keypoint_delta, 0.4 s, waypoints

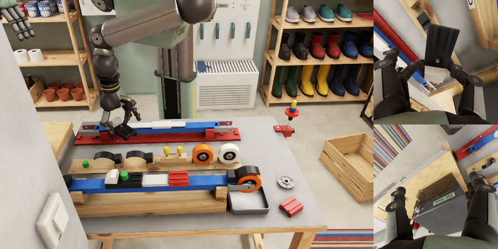R -640 318 1021, 0 100 0, 89 0 -46, 126, tips 0 -75 145, 23 74 147, 0 74 147, -23 74 147. L -250 584 796, 1 100 0, -58 0 -81, 41, tips 0 30 144, 23 -78 145, 0 -29 146, -23 -78 145. Base. Camera 768, -1 59 81, 100 2 0

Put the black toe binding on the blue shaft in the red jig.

R500500501501501499501500499 L440510590529500504471500496t500471490i500500500m500543479r500500500 B500500500
